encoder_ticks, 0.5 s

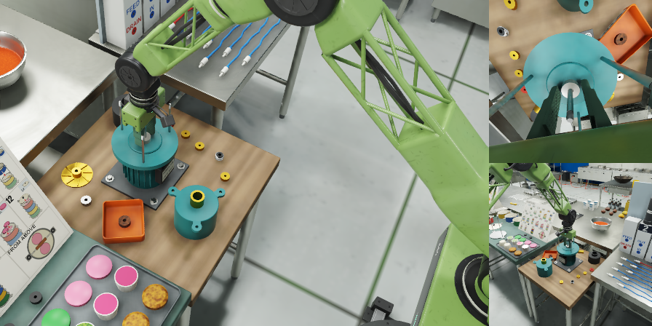R joints 0 49 95 0 36 0, 919 3 153, 0 0 -100, -1 100 0, 37. Torso joints 681. Base. Camera 417 723 1190, 19 -59 -78, -88 -45 12
2046,2605,3127,2047,2462,2047,37,681,0,0,2048

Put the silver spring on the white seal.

2054,2538,3120,2047,2536,2038,37,681,0,0,2048
